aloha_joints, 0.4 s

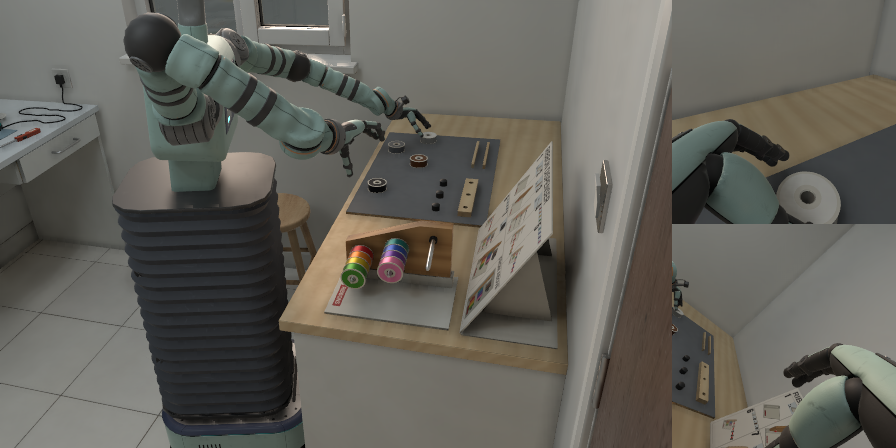R joints 8 137 -29 127 -113 -39 -122, 398 -302 340, 35 35 -87, 61 61 50, 81, tips 13 -10 103, 18 89 104, 3 90 105. L joints 45 59 -61 55 29 -29 140, 631 521 48, 62 -26 -74, -39 -92 0, 72, tips 13 2 105, 18 -80 107, 4 -85 106. Torso joints 293. Base. Camera 357 -1488 875, -2 86 -51, 100 -1 -5
[0.784, 1.035, -1.056, 0.957, 0.509, -0.504, 2.448, 0.89, 0.013, 0.002, 0.105, 0.018, -0.080, 0.107, 0.004, -0.085, 0.106, 0.139, 2.388, -0.507, 2.211, -1.972, -0.673, -2.122, 1.00, 0.013, -0.010, 0.103, 0.018, 0.089, 0.104, 0.003, 0.090, 0.105, 0.293, 0.000, 0.000, 0.000]

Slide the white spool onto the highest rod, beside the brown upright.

[0.813, 0.926, -1.063, 0.783, 0.470, -0.421, 2.411, 0.82, 0.013, -0.005, 0.105, 0.018, -0.087, 0.105, 0.004, -0.079, 0.106, 0.143, 2.390, -0.511, 2.213, -1.970, -0.674, -2.124, 1.00, 0.013, -0.010, 0.103, 0.018, 0.089, 0.104, 0.003, 0.090, 0.105, 0.293, 0.000, 0.000, 0.000]
